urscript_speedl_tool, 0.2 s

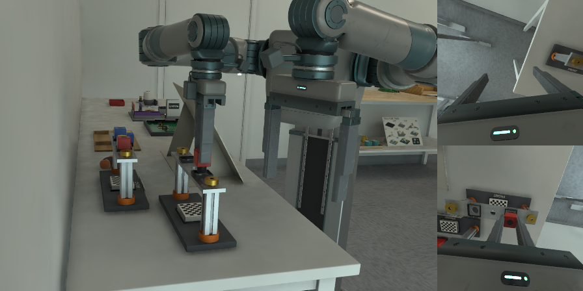R -22 245 909, 0 100 0, 31 0 -95, 31. L 147 214 665, 0 100 0, -66 0 75, 128. Base. Camera 427, 1 24 97, 100 -5 0

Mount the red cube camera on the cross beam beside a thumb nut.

speedl(in_tool([-0.002, 0.004, 0.019, 0.00, 0.00, 0.00]), a=5) # right
rq_move(213) # right
speedl(in_tool([0.000, 0.000, 0.000, 0.00, 0.00, 0.00]), a=5) # left
rq_move(1) # left
set_base([0.000, 0.000, 0.00])
